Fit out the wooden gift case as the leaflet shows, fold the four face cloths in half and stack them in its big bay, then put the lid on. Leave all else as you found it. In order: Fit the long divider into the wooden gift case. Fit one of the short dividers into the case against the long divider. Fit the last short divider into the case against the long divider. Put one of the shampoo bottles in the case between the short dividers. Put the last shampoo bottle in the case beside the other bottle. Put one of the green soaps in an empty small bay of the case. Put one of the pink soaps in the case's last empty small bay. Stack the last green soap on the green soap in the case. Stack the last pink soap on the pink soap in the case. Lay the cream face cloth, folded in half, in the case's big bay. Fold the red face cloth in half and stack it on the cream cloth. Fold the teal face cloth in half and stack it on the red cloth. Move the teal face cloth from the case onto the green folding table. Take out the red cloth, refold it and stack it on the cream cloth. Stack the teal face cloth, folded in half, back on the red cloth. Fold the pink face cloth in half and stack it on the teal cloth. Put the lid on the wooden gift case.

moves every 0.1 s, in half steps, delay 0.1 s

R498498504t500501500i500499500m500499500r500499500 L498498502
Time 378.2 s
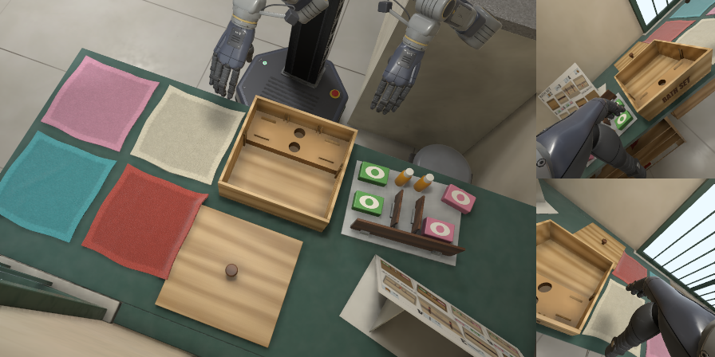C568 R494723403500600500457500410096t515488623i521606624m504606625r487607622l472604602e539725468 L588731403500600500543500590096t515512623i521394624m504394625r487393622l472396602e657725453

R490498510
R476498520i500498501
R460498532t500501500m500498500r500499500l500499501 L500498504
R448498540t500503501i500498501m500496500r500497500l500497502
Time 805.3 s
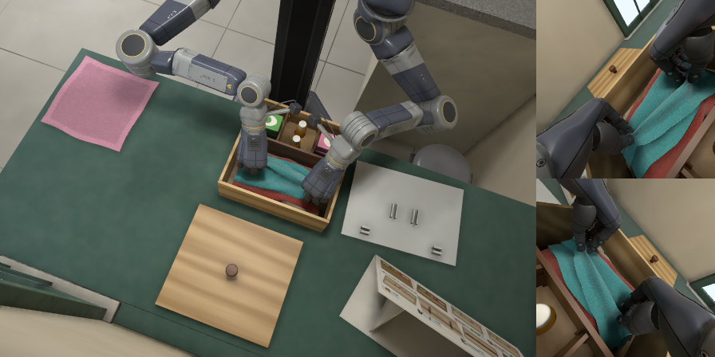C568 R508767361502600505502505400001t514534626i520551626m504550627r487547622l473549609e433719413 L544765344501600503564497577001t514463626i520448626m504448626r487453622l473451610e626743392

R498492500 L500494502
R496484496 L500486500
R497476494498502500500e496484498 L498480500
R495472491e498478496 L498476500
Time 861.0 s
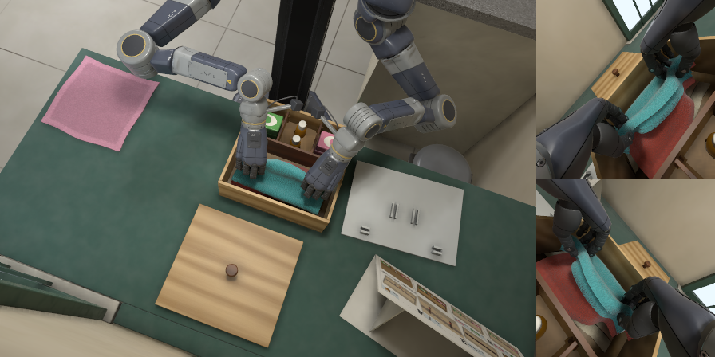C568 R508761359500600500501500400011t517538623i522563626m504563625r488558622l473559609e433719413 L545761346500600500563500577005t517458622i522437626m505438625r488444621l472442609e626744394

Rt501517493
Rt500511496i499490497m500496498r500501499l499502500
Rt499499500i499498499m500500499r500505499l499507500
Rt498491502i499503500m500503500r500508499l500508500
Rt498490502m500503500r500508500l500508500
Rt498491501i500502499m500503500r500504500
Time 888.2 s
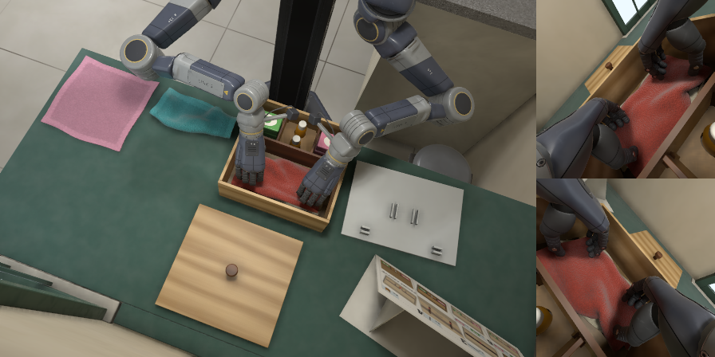C568 R508770361503599510501510400044t514517625i521576626m504576625r487576622l472578609e434725415 L544770347500600502563498577043t515482624i521424625m504424625r487423622l473421609e633735394

hold
hold
L500500504
R500500502498500500500t501506500i500494500m500495500r500496500l501497500 L499502506t500496500i500504500m500504500r500504500l500503500
R500500502496500502500r500495500l501496500 L500502504498500500500m500505500r500505500
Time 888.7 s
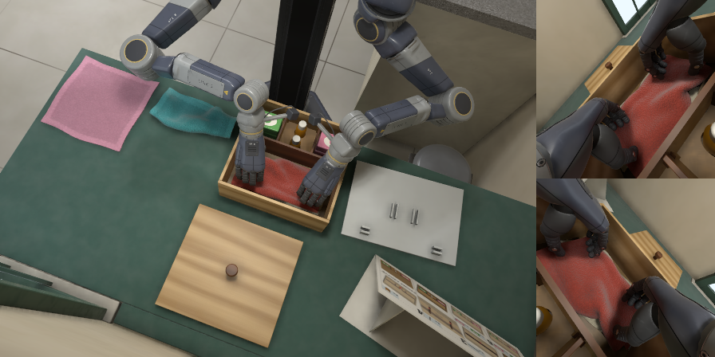C568 R508770360503600509501509400042t515518625i521575626m504575625r487576622l472578609e434725415 L544770347500600502563498577042t515482624i521424625m504424625r487424622l473422609e633735394

R500502504494500501500t500507500i500493500m500495500r500495500 Lt500496500i500504500r500505500l500504500
Rt500506500i500493500m500494500r500495500l500496500 Lt500496500i500505500m500505500r500505500l500504500
R500500502496500502500t500505500i500493500r500495500l500496500 Lm500505500r500505500
Rt500505500i500493500m500494500r500495500l500496500 Lt500497500i500505500m500505500r500505500l500504500
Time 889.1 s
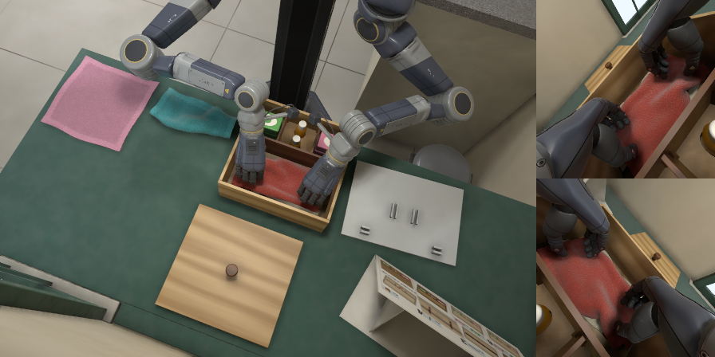C568 R508770360502600506501506400027t515526625i521566626m504568626r487569622l473573609e434726415 L544771347500600501563499577032t515477624i521430625m504430625r487431622l473427609e633735394

Rt500506500i500492500m500494500r500495500l500496500 Lt500497500i500505500m500505500r500505500l500504500
Rt500506499i500492499m500494499r500495500l500495500 Lt500497500i500505500m500505500r500505500l500504500
Rt500506499i500492499m500494499r500495500l500495500 Lt500496500i500505500m500505500r500505500l500505500
Rt500506500i500493500m500494500r500495500l500495500 Lt500496500i500505500m500505500r500505500l500505500
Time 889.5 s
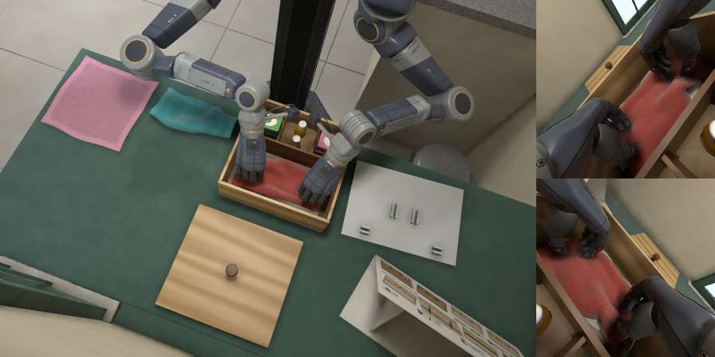C568 R508770360502600505501505400013t515532624i521557625m504562625r487563622l473567609e434726415 L544771347500600501563499577024t515474624i521435625m504436625r487437622l473432609e633735394

Rt500504500i500495500r500495500l500494500 Lt500496500i500505500m500505500r500505500l500505500
Rt500504500i500494499m500495500r500495500l500494500 Lt500496500i500506500m500505500r500505500l500505500
Rt500505500i500493499m500494500r500495500l500494500 Lt500496500i500506500m500506500r500505500l500506500
Rt500505500m500494500r500495500l500494500 Lt500495500i500506500m500506500r500505500l500506500
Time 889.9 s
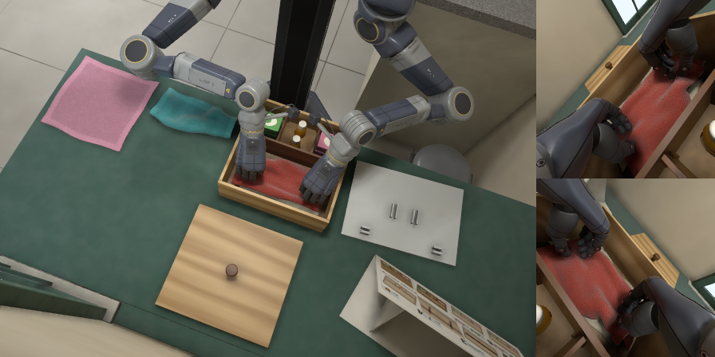C568 R508770360502600505501505400002t515536625i521550625m504556626r487557622l472560610e434726415 L545771347500600501563499577014t515470624i521441626m504442626r487443622l473438610e633735394

Rt500506499m500494499r500495500l500494500 Lt500495500i500507499m500506499r500505500l500506500
Rt500507499m500493499r500495500l500494500 Lt500495500i500507499m500506499r500506500l500506500
Rt500507499m500493499r500495500l500494500 Lt500495500i500506500m500506500r500506500l500506500
Rt500507499r500495500l500495500 Lt500494500i500505500r500506500l500506500
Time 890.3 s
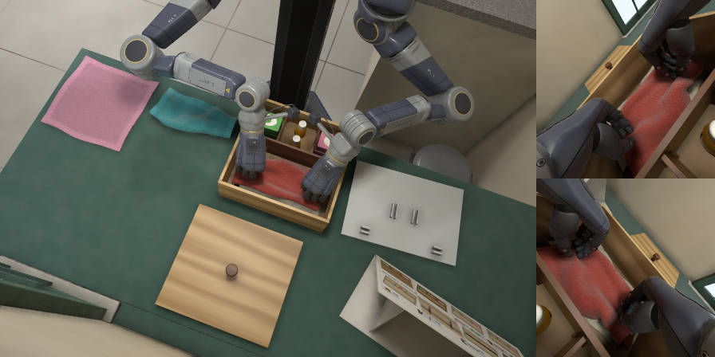C568 R508770360502600505501505400000t515539625i522549625m504550626r487551622l472552610e434726415 L545771347500600501563499577003t515466625i521448626m504448626r487450622l473446610e633735394

Rt500508499 Lt500493500i500505499m500505500l500505500
Rt501507499i499499500m500498499 Lt500491499
Rt502512496i499495498m500496498 Lt500489497i499506498m500504498
Rt502519492i498490496m501494497 Lt501481494i498510496m500507497
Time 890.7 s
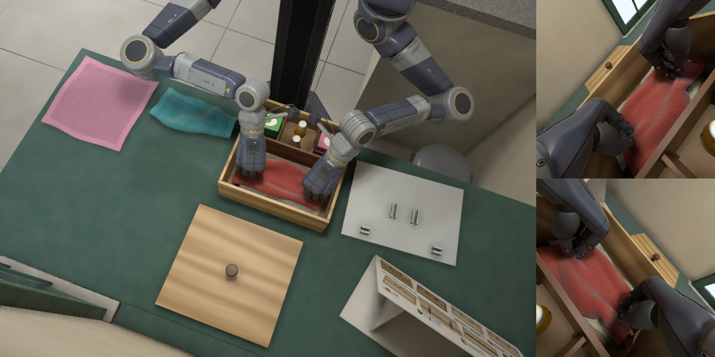C568 R508770360502600505501505400000t514542625i521551626m504548626r487547622l472549610e434726415 L545771347500600501563499577001t515466626i522449626m504450627r487453622l473451610e633735394

Rt503522490i498487495m501493496 Lt502474490i498515494m500509495
Lt502473490
Lt502474490
hold
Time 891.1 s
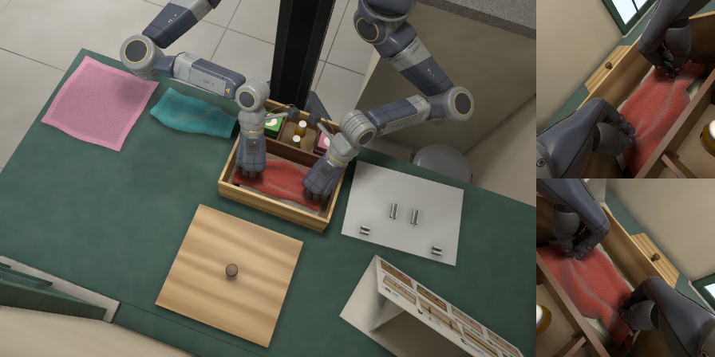C568 R508770360502600505501505400000t513545624i519552626m504547625r487547622l472549610e434726415 L545771347500600501563499577000t515465626i524452625m502452626r487454622l473451610e633735394

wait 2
L500498502502500498500
R498496502498500500500 L498496502
R498492502 L498492500
R498488502498500500500 L498488500
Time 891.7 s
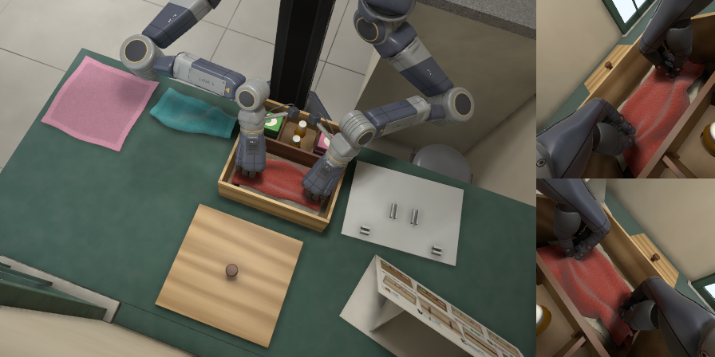C568 R507769360502600505501505400000t513545624i519552626m504547625r487547622l472549610e433725415 L544770347501600502563498577000t515464626i524452625m502452626r487454622l473451610e633734393

R500486500 L500484502
R498482500498500502500 L500480502
R498480500 L498478500
R500480500498500500500 L498478500
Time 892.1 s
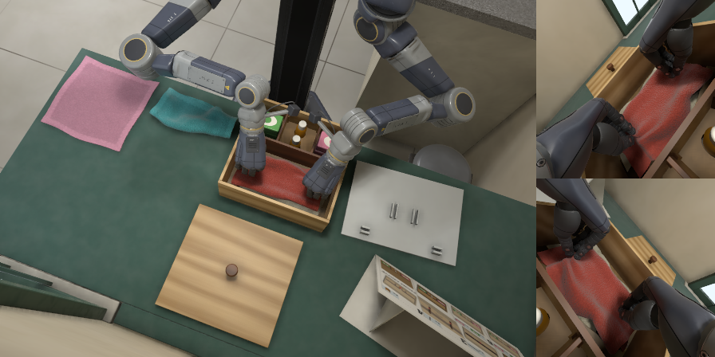C568 R507766360501600503501503400000t513545624i519552626m504547625r487547622l472549610e434724415 L544766347501600502563498577000t514464625i524452625m502452626r487454622l473451610e633732392

R500480500498500500500 L498478502
R500482502e498486496 L498480502
R498484502498500502500t502498500i502498499m500504500r500504500l500504500 L500482502
L500490502
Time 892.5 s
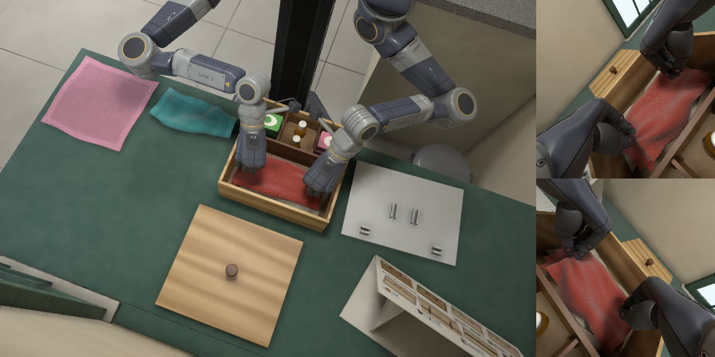C568 R507762359501600502501502400000t514544624i520552626m504547625r487548622l472550610e433721414 L544762347501600502563498577000t514464625i524452625m502452626r487454622l473451610e632730390

R500496502t501499500
Rt501505499i500498499m500501500
Rt501504499i500501500
hold
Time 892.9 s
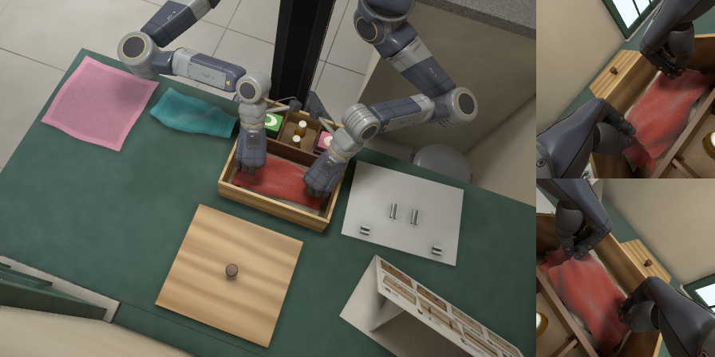C568 R507762359500600502501502400000t513541625i521549625m504551625r487551622l472553610e434721414 L544762347501600502563497577000t514464625i524452625m502452626r487454622l473451610e632730390

Rt502503499 L500498502
hold
hold
hold
hold
Rt501503499
Ri501502500
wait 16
Ri500503501
hold
Ri500502500
Rt501503499
hold
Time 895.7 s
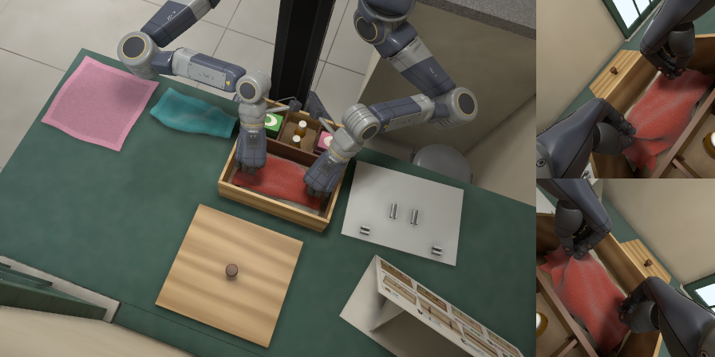C568 R507762359500600502501502400000t513541624i522549625m504551625r487551622l472553610e434721414 L544762347501600502563498577000t514464625i524452625m502452626r487454622l473451610e632730390

hold
hold
hold
hold
Rt501503499
hold
hold
hold
Rm501499500
hold
hold
hold
hold
hold
Ri501502500
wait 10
R498500498498500500500t501502499i501504501
R496502496496500500500t500495500i501511502m499507500r500508501l499507501
R495506493t500481501i502521503m499519501r500517501l499517501
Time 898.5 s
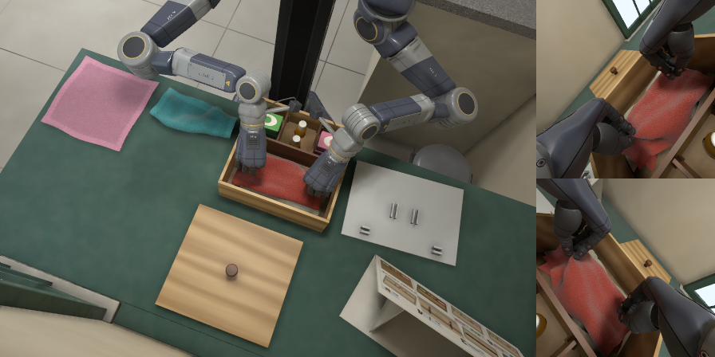C568 R507762359500600501501501400000t513540624i522550626m504551625r487553622l472555610e433722414 L544762347501600502563498577000t514464625i524452625m502452626r487454622l473451610e632730390

R497508494t500474500i501529501m500524501r500521500l500521500
R498510496t501479500i500522500m500516500r501514499l501518499
R498512498i498514498m500511499r500509499l501511499
R498512498i498505498r500507500l501506499
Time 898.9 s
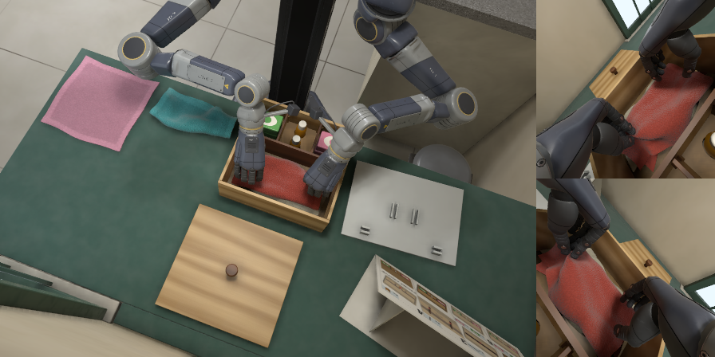C568 R506765357500600500501500400045t514516624i523577627m504574626r488573622l472577610e433723414 L544762347501600502563498577000t514464625i524452625m502452626r487454622l473451610e632730390

R498512500t500499500r500506500
R500512502
R500512502t501501500
R500512502i500499499
